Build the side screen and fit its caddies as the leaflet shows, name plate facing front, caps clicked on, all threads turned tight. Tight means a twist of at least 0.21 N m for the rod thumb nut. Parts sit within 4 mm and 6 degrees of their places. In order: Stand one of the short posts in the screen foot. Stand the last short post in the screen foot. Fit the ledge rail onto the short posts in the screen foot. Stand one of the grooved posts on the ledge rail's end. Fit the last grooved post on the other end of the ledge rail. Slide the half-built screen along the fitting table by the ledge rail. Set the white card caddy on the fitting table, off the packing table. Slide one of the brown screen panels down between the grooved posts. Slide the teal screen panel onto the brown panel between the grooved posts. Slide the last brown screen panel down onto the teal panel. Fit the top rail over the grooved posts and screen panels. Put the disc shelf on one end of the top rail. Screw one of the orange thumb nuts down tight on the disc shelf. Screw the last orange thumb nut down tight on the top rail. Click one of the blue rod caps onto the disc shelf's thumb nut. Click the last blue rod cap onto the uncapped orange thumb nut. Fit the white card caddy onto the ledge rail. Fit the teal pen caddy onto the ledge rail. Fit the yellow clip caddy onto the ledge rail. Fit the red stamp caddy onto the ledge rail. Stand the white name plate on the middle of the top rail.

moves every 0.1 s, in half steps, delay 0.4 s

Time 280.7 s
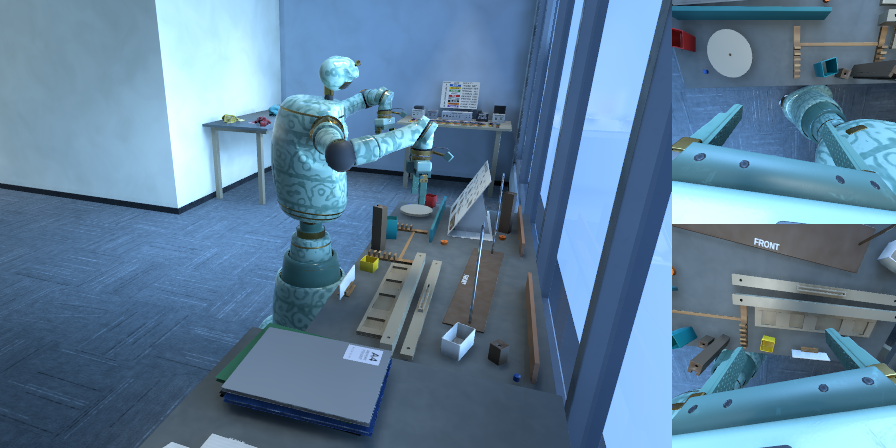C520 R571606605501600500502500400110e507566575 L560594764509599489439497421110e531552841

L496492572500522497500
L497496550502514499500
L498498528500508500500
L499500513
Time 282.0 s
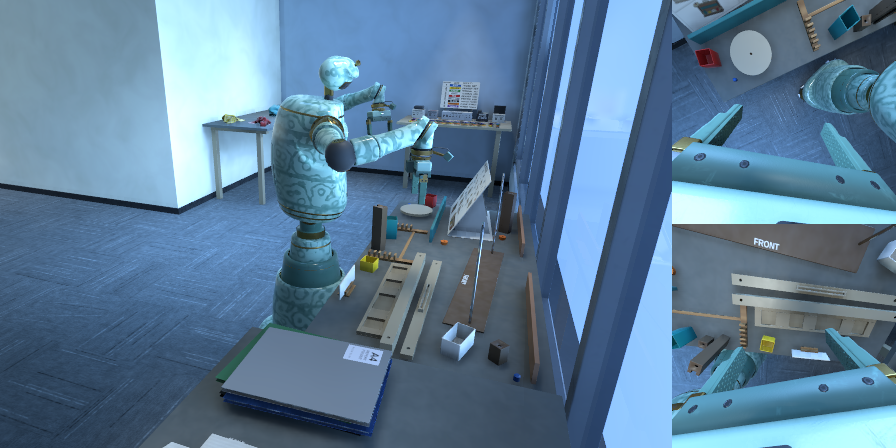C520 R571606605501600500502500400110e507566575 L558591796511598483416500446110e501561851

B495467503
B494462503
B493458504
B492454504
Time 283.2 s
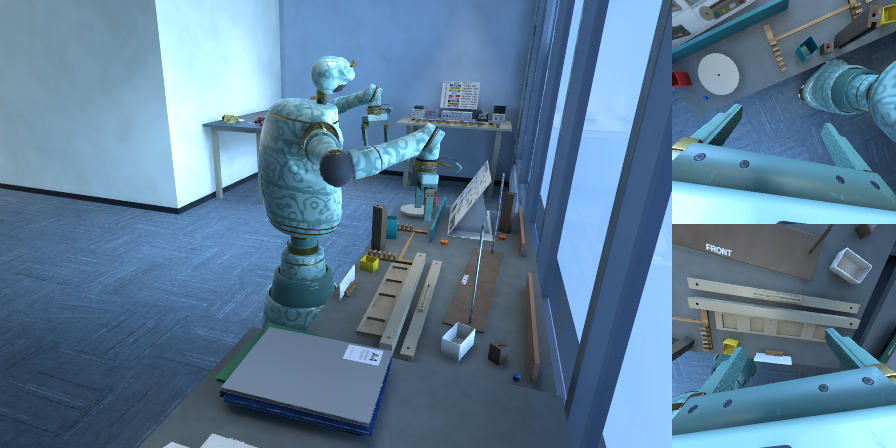C520 R568606564500600500504500400110e504566532 L549591754511598483418500443110e491561808

B492452504
B492455504
B493458503
B494462503
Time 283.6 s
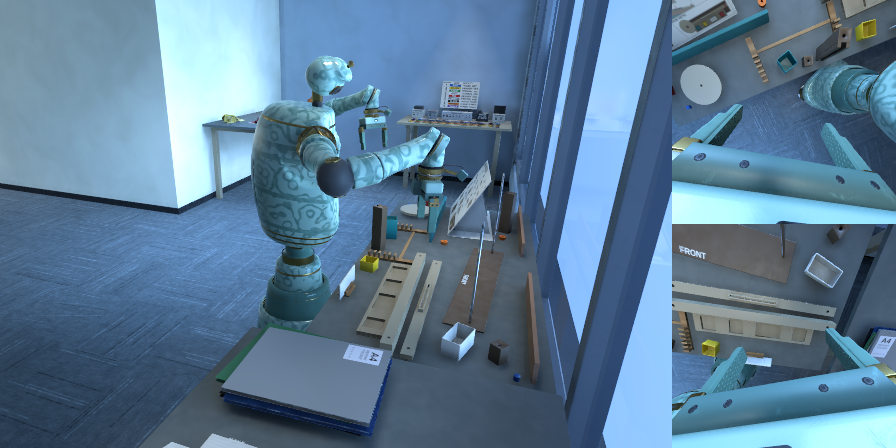C520 R566606542501600500506500400110e503566509 L545591732512598483418500442110e486561785

B495467503
B495472503
B496478502
B497484501
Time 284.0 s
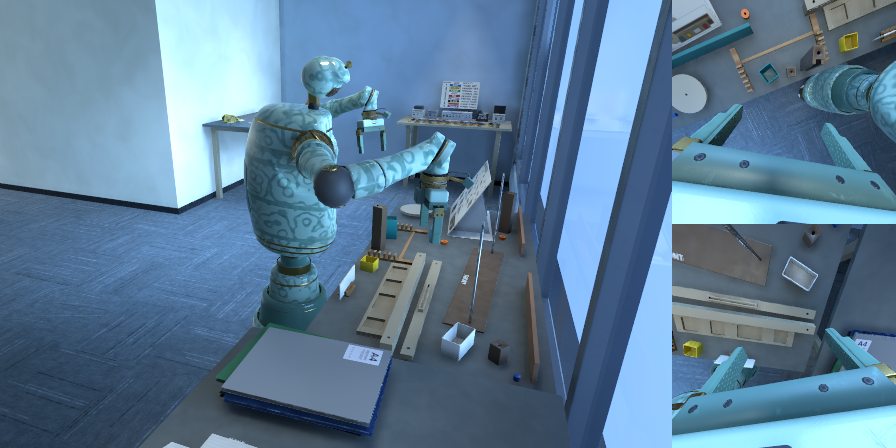C520 R565606523501600500507500400110e502566490 L542591714512598483419500441110e482561766

L500500503 B498489501
hold
hold
hold
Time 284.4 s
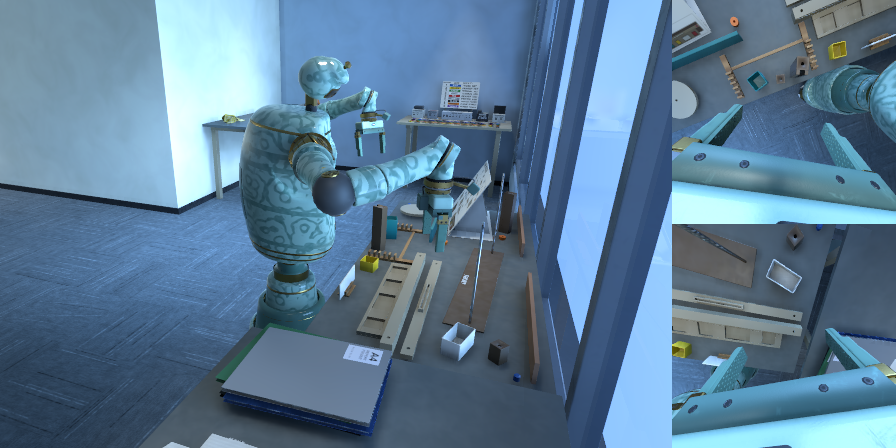C520 R564606511501600500508500400110e502566477 L540591701512598484420500441110e480561752

hold
hold
R505508496500498497492
R515518494502494493483
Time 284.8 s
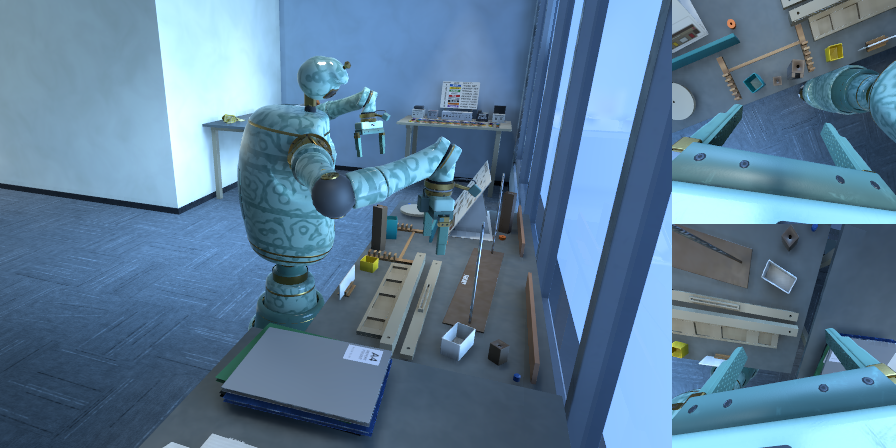C520 R564606509501600500508500400110e502566475 L539591699512598484420500441110e479561751

R529536489503490488500
R541550482507486482492
R553566478508482477500
R564578476509478471491
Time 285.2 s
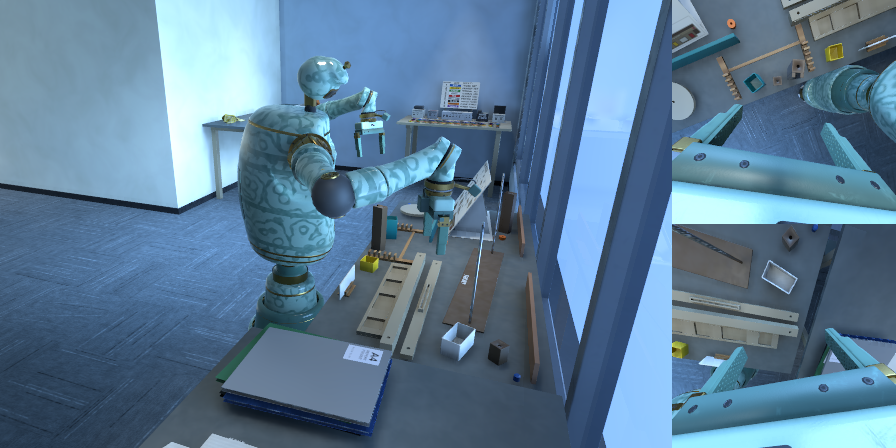C520 R565607509501600500508500400102e502566475 L539591699512598483420500441110e479561751

R568582475509478469500
R568582475509478469492
R567582473509476469500
R567584473509476469493
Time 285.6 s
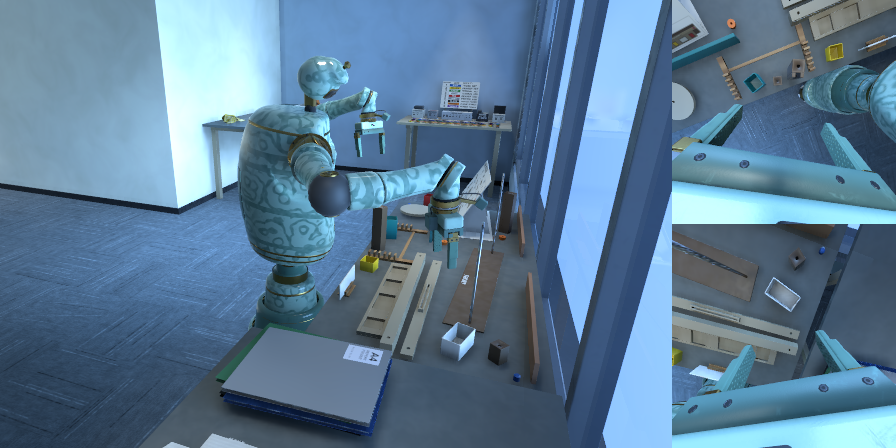C520 R573617506512599505518503402085e500565475 L539591700512598483420500441110e479561751

R567582473509478469500
R564580476510478470500
R556570479508482474500
R549560482506484478500
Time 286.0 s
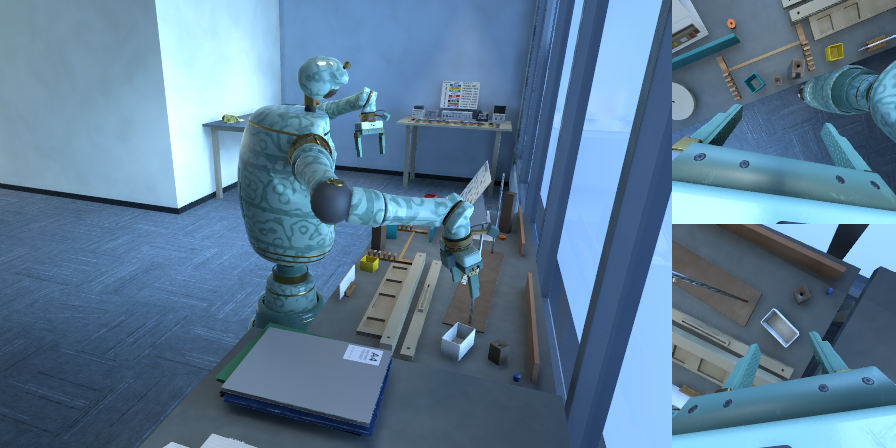C520 R590637500533593518537505407061e503573476 L539591700512598483420500441110e479561751

R535542487504490482500
R520526493502494489500
R508512497501498494500
hold
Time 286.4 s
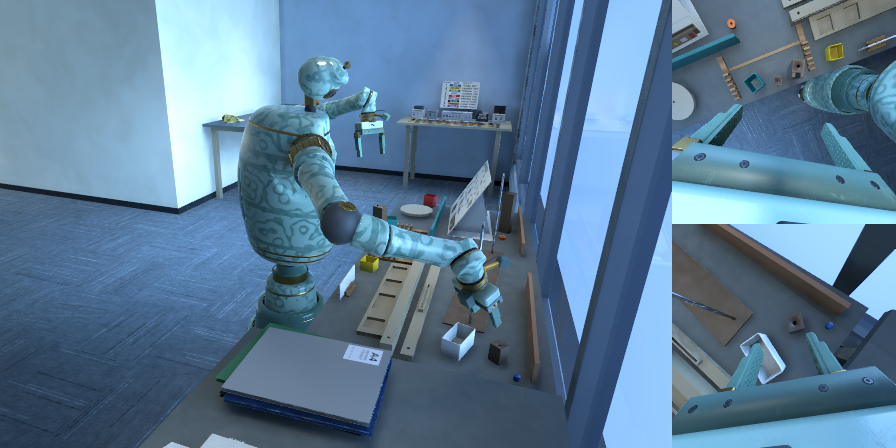C520 R603652495546584530551502414061e509588481 L539591700512598483420500441110e479561751

hold
hold
R505508504
R510520507
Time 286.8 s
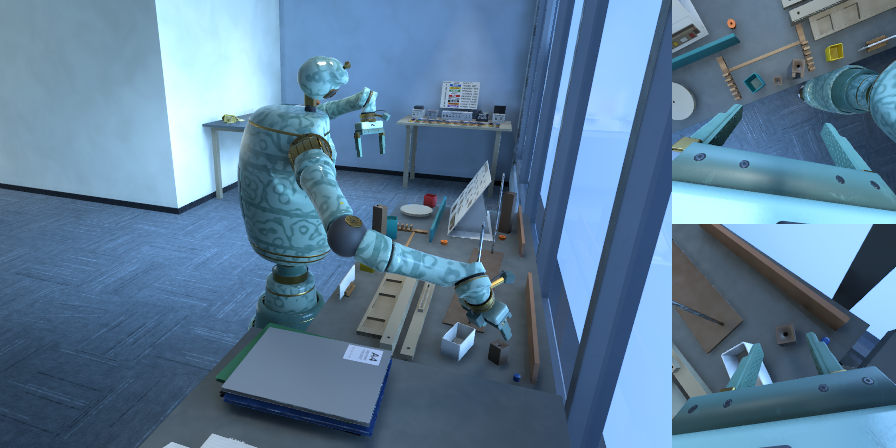C520 R607657494550580534555500417061e510592483 L539591700512598483420500441110e479561751

R515536511500498497500
R519548513
R519552513
R517548513
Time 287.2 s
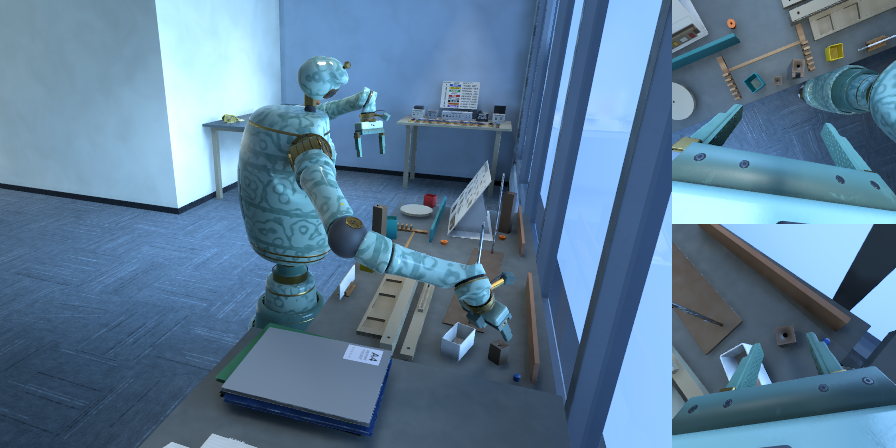C520 R608659495550580533555500417061e511594484 L539591700512598483420500441110e479561751

R513544511
R510538507
R508526504
R504516502
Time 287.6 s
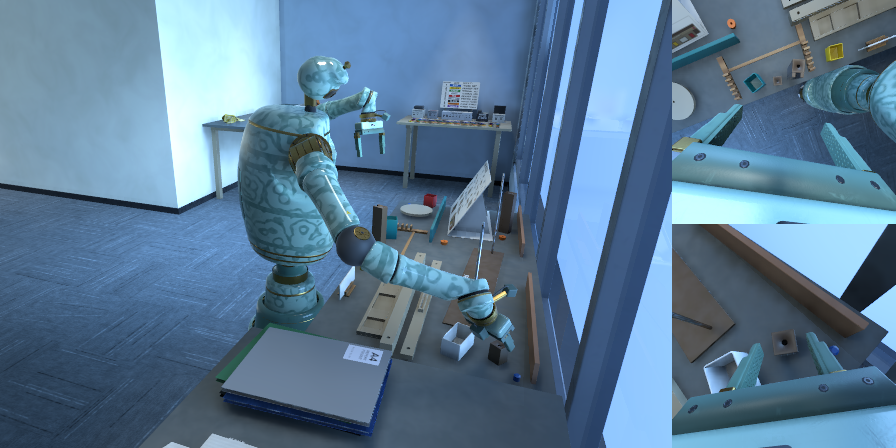C520 R612670497551579534556500417061e516602490 L539591700512598483420500441110e479561751

R501508502
hold
hold
R500498500500500500460
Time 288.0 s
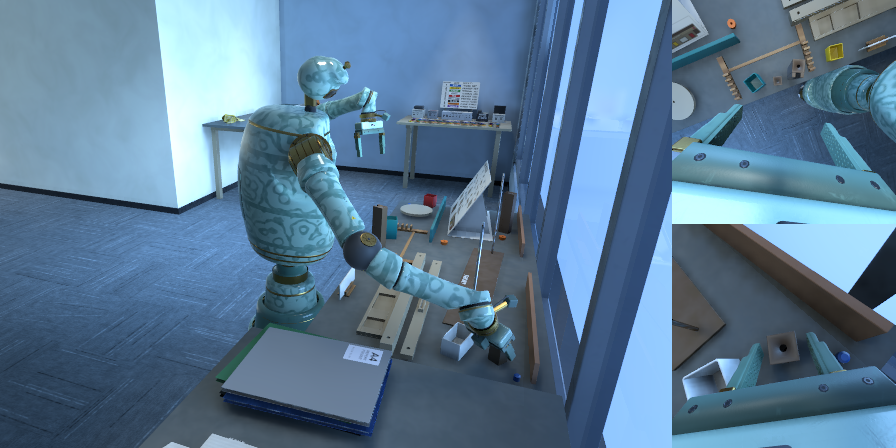C520 R614676498551579534556500417061e519605494 L539591700512598483420500441110e479561751

R500498500500500500460
R500498500500500500460
hold
hold
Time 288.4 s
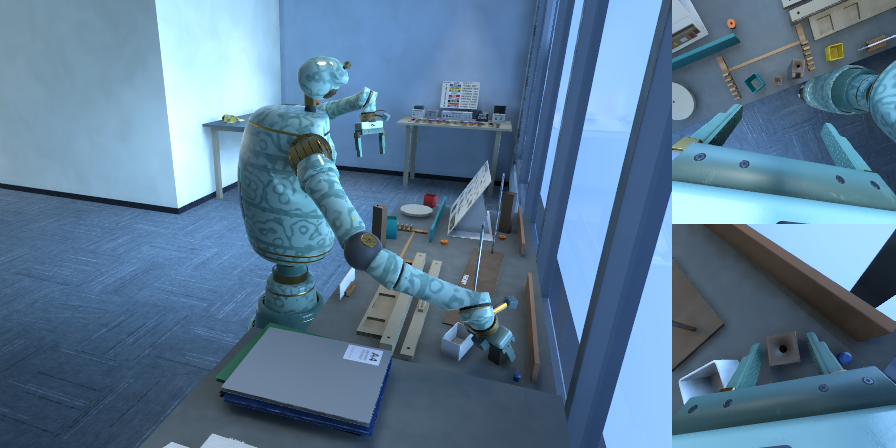C520 R614676499551579534556500417057e520606495 L539591700512598483420500441110e479561751

hold
hold
hold
R499498498
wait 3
R500492500
R500482500
R498466501
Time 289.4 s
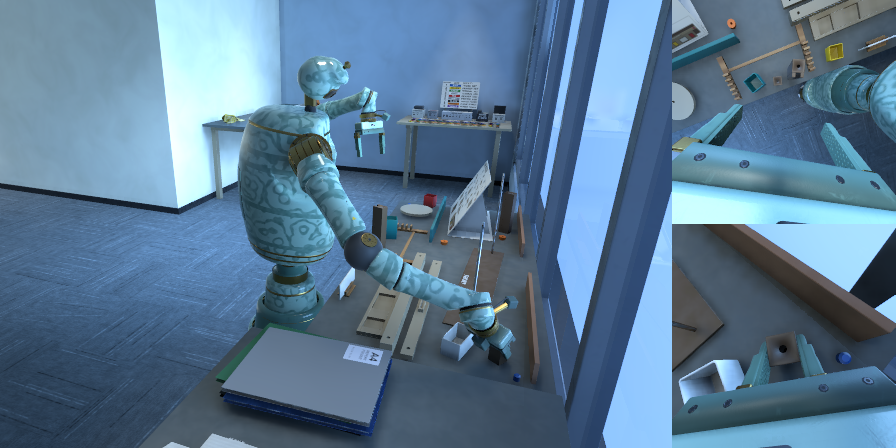C520 R614676498551579534556500417035e520606495 L539591700512598483420500441110e479561751

R498452501
R498434504502498499500e486460468
R499418506
R498404511500496500500
R499396516500494500500
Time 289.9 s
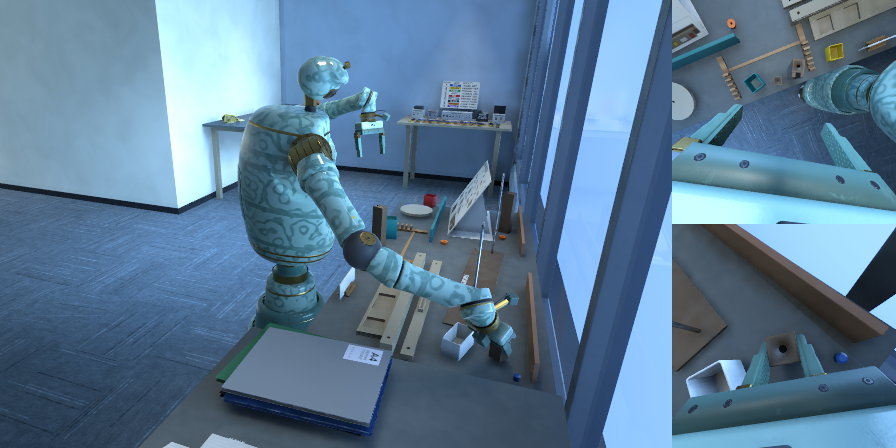C520 R614671499551579534556499417035e518602491 L539591700512598483420500441110e479561751

R497392517501492502500
R497390517503492500500
R499388518502492499500
R497388520500492500500
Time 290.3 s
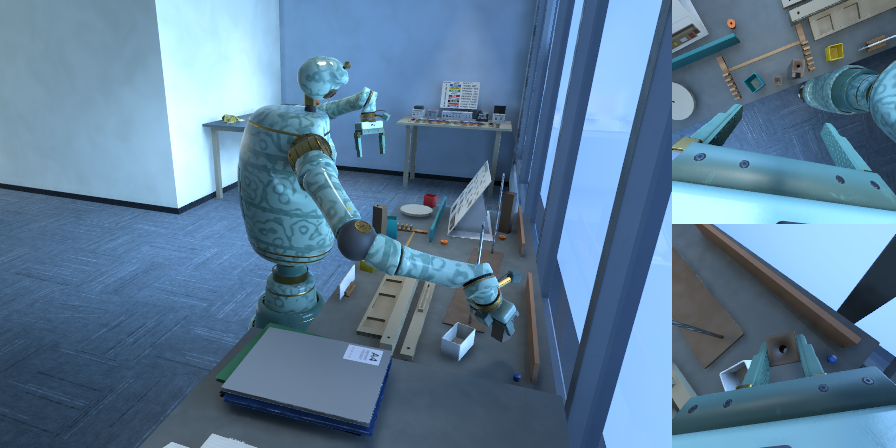C520 R613657500551579534557499418035e515594486 L539591700512598483420500441110e479561751

R497388520501492502500
R497388520501492502500
R499388518500492500500
R498390521500492500500
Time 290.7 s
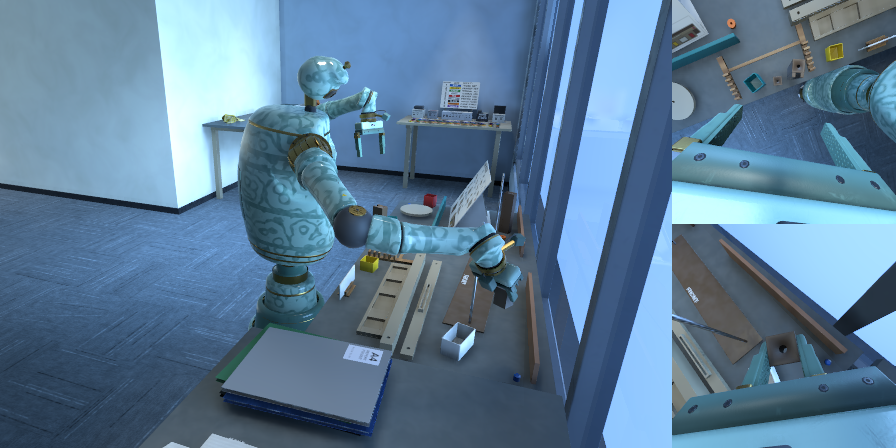C520 R613631504549579537561499421035e513583481 L539591700512598483420500441110e479561751

R496400528500488500500
R493414538500484500500
R490436554501480502500
R486458569501474502500
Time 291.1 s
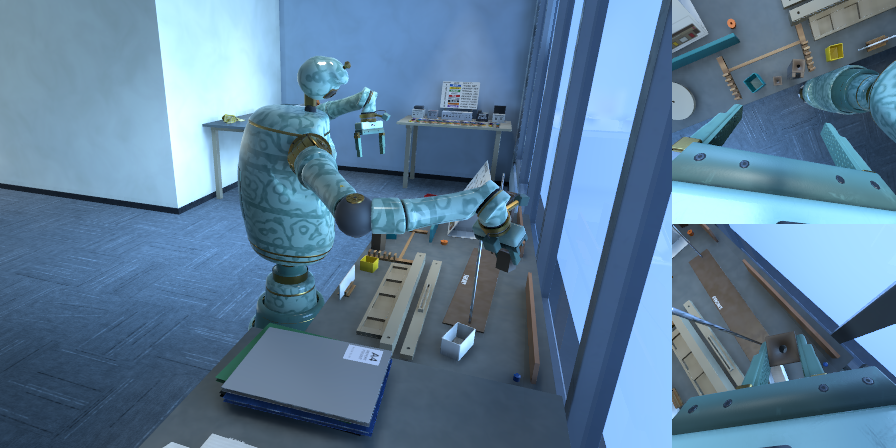C520 R612611507547579539565500424035e515578480 L539591700512598484420500441110e479561751

R483478582500468500500
R481492586500466500500
R481498579501468502500
R486498565501474502500
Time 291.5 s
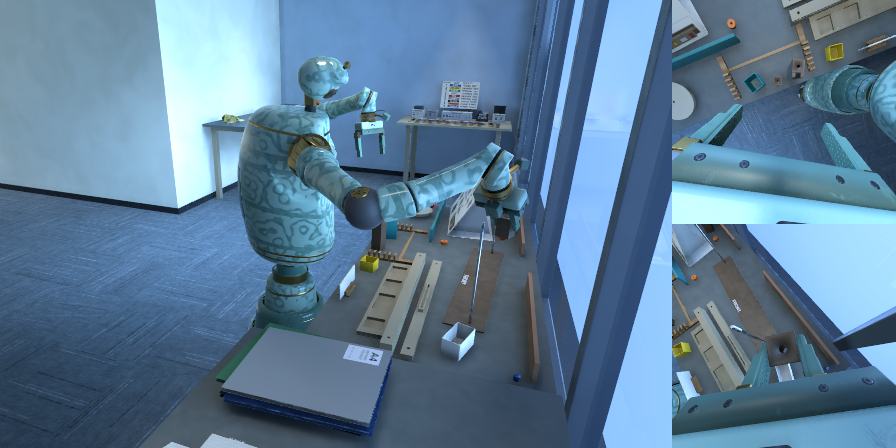C520 R610592517541580545574500433035e521575483 L539591700512598484420500441110e479561751

R489498545500482500500
R493498528500488500500
R495498514
hold
